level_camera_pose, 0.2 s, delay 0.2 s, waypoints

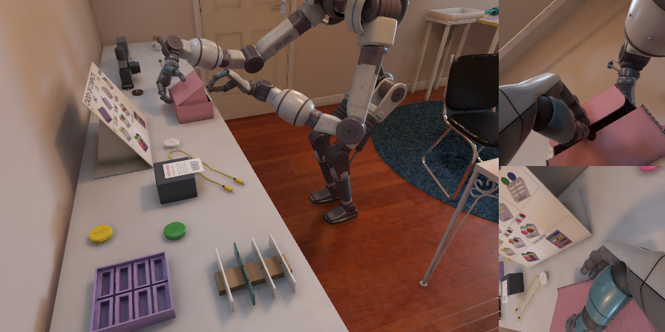R -337 514 1372, 55 24 -80, -65 72 -24, 87, tips 21 5 153, 30 111 154, 6 113 154. L -183 531 1418, -90 29 -34, 28 96 9, 0, tips 21 -51 153, 30 -65 154, 6 -62 154. Base. Camera 1448, -1 56 83, 100 2 0
R416629593555524420435572476087t500500500i500500500m500500500 L454633605410529466528596509000t500500500i500500500m500500500 B500500500

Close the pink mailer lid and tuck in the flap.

R416628593555524420434571476086m500497500 L449627602413538467536593512000t500498499i500502499
